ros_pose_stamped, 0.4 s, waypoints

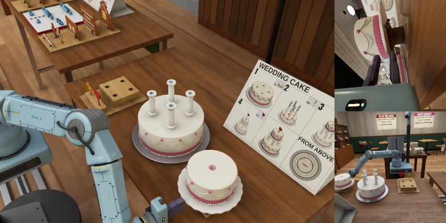R 424 -580 55, 100 -4 0, 0 -2 -100, 22. Camera 114 -970 854, 43 63 -65, 82 -57 -1
pose: {position: {x: 0.4241, y: -0.5803, z: 0.0548}, orientation: {x: -0.493, y: 0.506, z: -0.515, w: 0.486}}
gripper: {position: 0.0222}

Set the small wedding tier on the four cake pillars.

pose: {position: {x: 0.4468, y: -0.5750, z: 0.0582}, orientation: {x: -0.492, y: 0.506, z: -0.515, w: 0.487}}
